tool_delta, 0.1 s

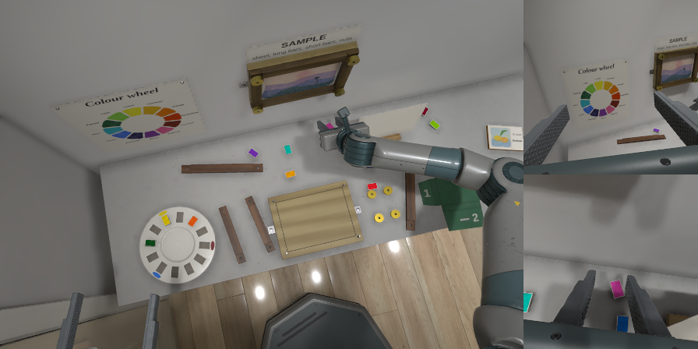R 206 1134 445, -14 80 59, 97 0 22, 46. L -260 729 -48, 2 21 98, 100 -6 -1, 128. Base. Camera 2000, 0 97 24, 100 0 0

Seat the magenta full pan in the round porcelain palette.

R494518519494502507500 L500500500500500500500 B500500500
